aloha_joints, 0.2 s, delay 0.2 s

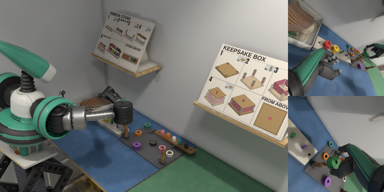R joints 98 43 -100 107 46 -81 65, 553 -170 153, -1 -32 -95, 100 0 -1, 41, tips 15 18 124, 24 73 125, 6 73 125, -11 42 56, -22 41 51. L joints 0 13 5 108 73 -63 29, 460 106 90, -6 -97 -24, -96 -1 26, 22, tips 15 -28 124, 21 -66 126, 4 -66 125, -13 -66 122, -27 -68 109. Torso joints 243. Base. Camera -641 -1279 1165, 68 56 -47, 64 -77 1
[-0.001, 0.226, 0.080, 1.882, 1.282, -1.104, 0.505, 0.23, 0.015, -0.028, 0.124, 0.021, -0.066, 0.126, 0.004, -0.066, 0.125, -0.013, -0.066, 0.122, -0.027, -0.068, 0.109, 1.706, 0.749, -1.748, 1.860, 0.811, -1.413, 1.127, 0.42, 0.015, 0.018, 0.124, 0.024, 0.073, 0.125, 0.006, 0.073, 0.125, -0.011, 0.042, 0.056, -0.022, 0.041, 0.051, 0.243, 0.000, 0.000, 0.000]

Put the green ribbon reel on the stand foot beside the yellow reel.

[-0.001, 0.226, 0.081, 1.887, 1.282, -1.105, 0.508, 0.23, 0.015, -0.028, 0.124, 0.021, -0.065, 0.125, 0.004, -0.066, 0.125, -0.013, -0.066, 0.122, -0.027, -0.068, 0.109, 1.660, 0.491, -1.741, 1.692, 0.800, -1.399, 1.150, 0.27, 0.016, 0.035, 0.121, 0.023, 0.064, 0.124, 0.006, 0.065, 0.123, -0.011, 0.042, 0.056, -0.021, 0.041, 0.051, 0.242, 0.000, 0.000, 0.000]
